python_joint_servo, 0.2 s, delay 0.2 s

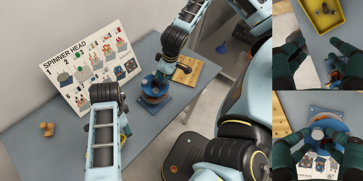R joints 117 21 -108 116 105 -73 -2, 366 -15 165, 8 0 -100, -2 100 0, 28, tips 18 -22 131, 19 22 131, -19 22 131, -19 -22 131. L joints 128 72 -122 125 -79 87 25, 386 275 175, 0 0 -100, 91 -42 0, 46, tips 19 31 131, 19 -31 131, -19 -32 131, -19 31 131. Torso joints 664. Base. Camera 184 406 739, 36 -44 -82, -82 -57 -5
right.servo_j([2.037, 0.364, -1.877, 2.028, 1.833, -1.278, -0.027])
right.gripper.move(0.028)
right.move_thumb(0.018, -0.022, 0.131)
right.move_index(0.019, 0.022, 0.131)
right.move_middle(-0.019, 0.022, 0.131)
right.move_ring(-0.019, -0.022, 0.131)
left.servo_j([2.234, 1.252, -2.137, 2.184, -1.374, 1.512, 0.438])
left.gripper.move(0.046)
left.move_thumb(0.019, 0.031, 0.131)
left.move_index(0.019, -0.031, 0.131)
left.move_middle(-0.019, -0.032, 0.131)
left.move_ring(-0.019, 0.031, 0.131)
torso.move(0.664)
base.move(0.000, 0.000, 0.000)

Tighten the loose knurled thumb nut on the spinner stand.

right.servo_j([1.923, 0.421, -1.779, 2.034, 1.802, -1.302, -1.211])
right.gripper.move(0.029)
right.move_thumb(0.019, -0.022, 0.131)
left.servo_j([2.235, 1.252, -2.136, 2.184, -1.372, 1.514, 0.437])
left.move_thumb(0.019, 0.031, 0.130)
left.move_index(0.019, -0.032, 0.131)
left.move_ring(-0.019, 0.032, 0.131)
torso.move(0.663)
